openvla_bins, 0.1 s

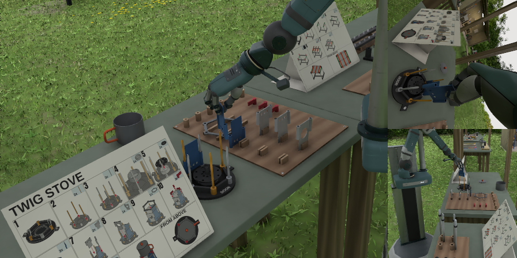R 69 -51 1152, -9 60 79, -96 15 -22, 0, tips 15 40 124, 20 52 125, 4 53 125. Base. Camera 737, -10 -87 -49

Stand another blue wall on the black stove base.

128 130 129 129 127 127 0 128 128 128 128 128 128 128 128 128 128 128 128
